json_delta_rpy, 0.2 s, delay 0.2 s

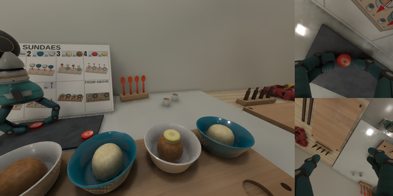R 271 -503 347, 20 -17 -97, -47 85 -25, 112, tips 0 -65 145, 12 64 147, -12 63 147. L 549 258 10, 0 -1 -100, 49 -87 1, 39, tips 0 29 130, 12 -27 131, -12 -27 131. Base. Head -13 22. Camera 198 -21 221, 90 -21 -37, -23 -97 0

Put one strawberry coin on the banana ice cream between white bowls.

{"left": {"grip": 0.21, "index": {"index_x": 0.0, "index_y": 2.6, "index_z": 0.0}, "middle": {"middle_x": 0.0, "middle_y": 2.6, "middle_z": 0.0}}}
